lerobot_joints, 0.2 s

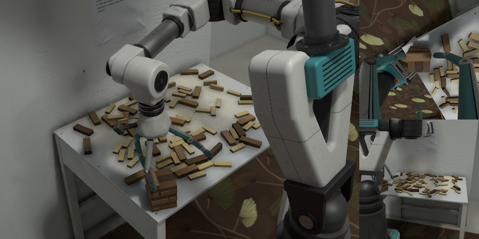R joints 104 8 -100 107 -94 84 -20, 392 100 99, -3 -6 -100, 50 -86 3, 145, tips 0 -49 200, 43 25 199, -119 69 177. Torso joints 141. Base. Camera -222 681 881, 55 -59 -59, -73 -69 1
{"j1.pos": 104.2, "j2.pos": 7.5, "j3.pos": -100.4, "j4.pos": 107.0, "j5.pos": -93.9, "j6.pos": 83.7, "j7.pos": -20.2, "grip.pos": 83, "thumb_x.pos": 0.0, "thumb_y.pos": -49.3, "thumb_z.pos": 199.5, "index_x.pos": 42.9, "index_y.pos": 24.8, "index_z.pos": 199.4, "middle_x.pos": -119.2, "middle_y.pos": 69.3, "middle_z.pos": 177.0, "t1.pos": 140.7, "forward.pos": 0.0, "left.pos": 0.0, "turn_left.pos": 0.0}

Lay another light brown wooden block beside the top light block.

{"j1.pos": 105.9, "j2.pos": 9.8, "j3.pos": -99.1, "j4.pos": 108.5, "j5.pos": -92.1, "j6.pos": 85.1, "j7.pos": -20.3, "grip.pos": 83, "thumb_x.pos": 0.0, "thumb_y.pos": -49.2, "thumb_z.pos": 199.6, "index_x.pos": 43.1, "index_y.pos": 24.5, "index_z.pos": 199.4, "middle_x.pos": -119.0, "middle_y.pos": 69.3, "middle_z.pos": 177.1, "t1.pos": 140.8, "forward.pos": 0.1, "left.pos": 0.1, "turn_left.pos": 0.0}
